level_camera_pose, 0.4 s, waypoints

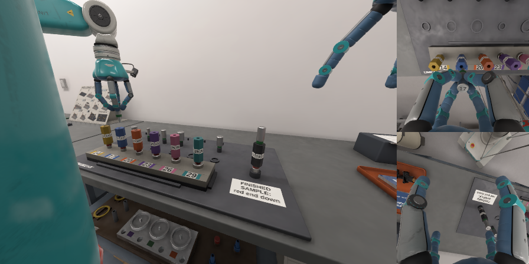R 231 -14 160, 0 100 0, -64 0 77, 126, tips 0 -73 123, 72 0 123, 0 72 123, -72 0 123. L -245 48 404, 1 100 -1, 91 -1 41, 11, tips 0 12 122, 12 0 122, 0 -13 122, -12 0 122. Base. Head 50 18. Camera 1080, 0 30 95, 100 0 0
R558496290500600500436500577126t500500500i500500500m500500500r500500500 L439512351501600499591499541011t500500500i500500500m500500500r500500500 B500500500 E500500

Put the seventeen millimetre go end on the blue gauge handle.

R558497290 L438513351500600499590500543000t500486492i480500488m500521487r520500487
